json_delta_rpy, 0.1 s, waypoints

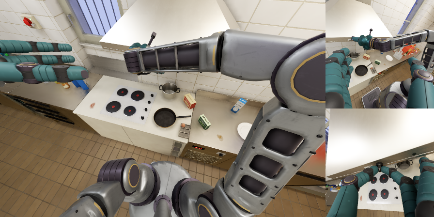R 686 307 1700, 85 24 -47, 0 -89 -45, 5, tips 0 -19 232, 37 142 224, 0 15 234, -37 140 225. L 257 369 1913, 72 -60 -34, -52 -80 31, 202, tips 0 120 232, 37 -117 234, 0 -117 234, -37 -117 234. Camera 40 24 2128, 54 15 -83, 27 -96 0

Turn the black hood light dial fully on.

{"right": {"position": {"x": 0.7, "y": -1.0, "z": -0.6}, "rotation": {"roll": 17.0, "pitch": -1.0, "yaw": -0.9}, "grip": 0.00, "thumb": {"thumb_x": 0.0, "thumb_y": 13.6, "thumb_z": -5.5}, "index": {"index_x": 0.0, "index_y": -6.1, "index_z": 2.9}, "middle": {"middle_x": 0.0, "middle_y": -20.4, "middle_z": -8.9}, "ring": {"ring_x": 0.0, "ring_y": -10.0, "ring_z": 4.8}}, "left": {"position": {"x": 0.2, "y": 0.2, "z": 0.0}, "rotation": {"roll": 0.1, "pitch": 0.0, "yaw": 0.1}}}
